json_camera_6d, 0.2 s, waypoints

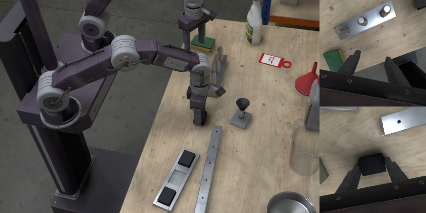R 150 35 1669, 7 65 76, -28 74 -61, 58. L 134 -239 1715, 7 65 76, -78 51 -36, 59. Camera 1321, -7 -65 -76
{"right": {"position": [0.150, 0.035, 1.669], "rotation": [0.957, 0.171, -0.236, -0.283, 0.741, -0.609], "gripper": 0.058}, "left": {"position": [0.134, -0.239, 1.715], "rotation": [0.617, 0.569, -0.543, -0.783, 0.509, -0.357], "gripper": 0.059}}

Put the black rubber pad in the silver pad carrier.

{"right": {"position": [0.150, 0.035, 1.669], "rotation": [0.957, 0.171, -0.236, -0.283, 0.741, -0.609], "gripper": 0.048}, "left": {"position": [0.134, -0.239, 1.715], "rotation": [0.617, 0.569, -0.543, -0.783, 0.509, -0.358], "gripper": 0.059}}
